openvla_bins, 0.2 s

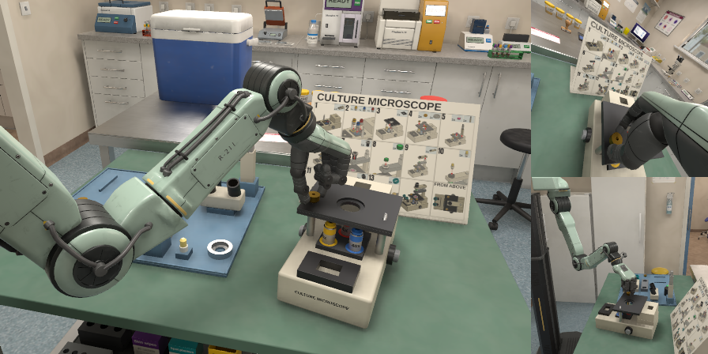R 95 30 814, -1 89 46, 81 -26 53, 12, tips 21 34 149, 21 76 150, 8 53 84, -13 49 75. Camera 561, 3 -89 -45

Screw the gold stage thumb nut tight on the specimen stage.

128 128 128 128 128 128 34 124 128 127 132 128 127 128 128 128 128 128 128
